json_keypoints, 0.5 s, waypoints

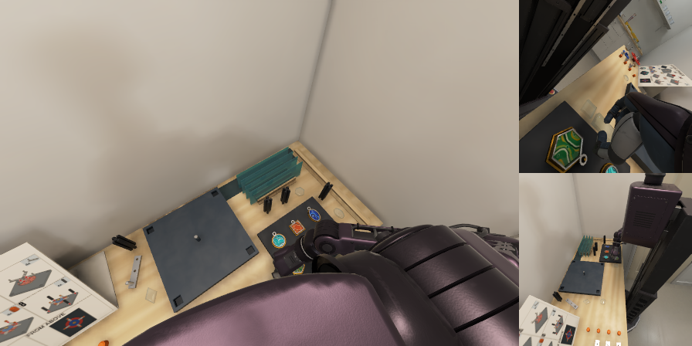R 175 -119 896, 17 5 -98, -25 97 0, 8, tips 15 25 90, 15 53 92, 5 38 53, -9 35 48, -18 35 43. Base. Camera 115 -25 1553, 50 -17 -85, -33 -95 0
{"arm": {"points": [154.5, -124.0, 1014.5, 178.2, -131.9, 896.3, 171.4, -105.2, 896.4], "thumb": [14.6, 25.0, 90.3], "index": [15.0, 52.7, 91.6], "middle": [5.3, 37.5, 52.6], "ring": [-8.5, 34.9, 47.7], "little": [-18.1, 34.7, 43.3]}, "base": [0.0, 0.0, 0.000]}

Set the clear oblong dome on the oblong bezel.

{"arm": {"points": [164.8, -228.8, 1022.5, 187.6, -232.7, 904.4, 182.5, -213.4, 904.5], "thumb": [15.4, 32.1, 86.6], "index": [16.7, 44.7, 87.7], "middle": [5.3, 37.5, 52.5], "ring": [-8.9, 35.3, 47.3], "little": [-17.8, 34.9, 43.0]}, "base": [-0.2, 0.0, 0.000]}
